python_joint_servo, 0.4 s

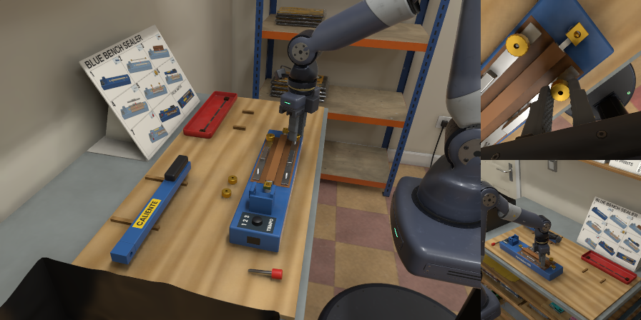R joints 12 24 99 0 57 -167, 437 -82 957, 0 0 -100, -43 -90 0, 21. Torso joints 488. Base. Camera 381 759 1408, 20 -82 -54, -97 -25 2
arm.servo_j([0.214, 0.418, 1.728, 0.000, 0.999, -2.908])
arm.gripper.move(0.021)
torso.move(0.488)
base.move(0.000, 0.000, 0.000)

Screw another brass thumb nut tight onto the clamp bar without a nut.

arm.servo_j([0.214, 0.432, 1.739, 0.001, 0.973, -2.908])
arm.gripper.move(0.012)
